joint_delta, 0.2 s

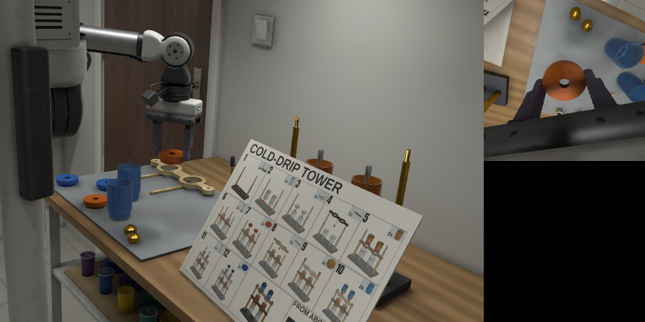R joints -76 101 85 129 78 87 -73, 602 70 199, 0 0 -100, -35 94 0, 57. Torso joints 682. Base. Camera -218 -710 548, 77 56 -30, 60 -79 8

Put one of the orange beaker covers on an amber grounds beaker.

R552536446469436527468490
